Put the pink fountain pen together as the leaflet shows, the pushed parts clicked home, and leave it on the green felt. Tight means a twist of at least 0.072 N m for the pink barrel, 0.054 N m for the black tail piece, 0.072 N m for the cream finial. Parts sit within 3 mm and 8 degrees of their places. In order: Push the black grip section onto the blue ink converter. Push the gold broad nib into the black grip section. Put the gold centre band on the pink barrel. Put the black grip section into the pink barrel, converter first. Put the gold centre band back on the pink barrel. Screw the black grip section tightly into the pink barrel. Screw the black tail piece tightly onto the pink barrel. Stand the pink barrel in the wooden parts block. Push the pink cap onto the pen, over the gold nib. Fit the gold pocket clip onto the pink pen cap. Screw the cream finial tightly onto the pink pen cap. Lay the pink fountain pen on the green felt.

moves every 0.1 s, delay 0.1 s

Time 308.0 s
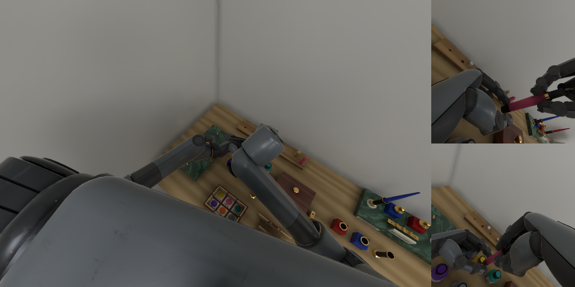C560 R537632322500600503543498590006t517534623i524557624m506558624r486543557e574620232 L537651324587501450452473417008t516471623i525437625m506455564r487458557e422618266 E520560

R502500499500448500500t501510497i500497499m500493497 Lm500501508r500502506
R502499499500446501500t501511497i500496499 Lm500500506r500501505
R501499500500447501500t501512497 Lr500500504
R501499500500448501500m500492496
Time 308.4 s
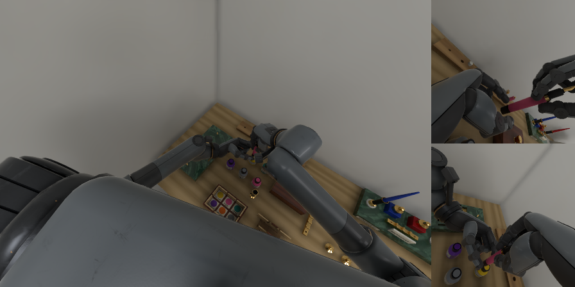C560 R537633321499600501467499594006t517535623i524557624m506558624r486543557e594611228 L536651324587501450452473416013t517474623i525434625m506457573r487460565e422618267 E520560

R502499501499447501500 Lm500500501
R502498501499446500500t500511496i500495498e522468533 Lm500500501
R502498501500447501500
R500498501499447501500
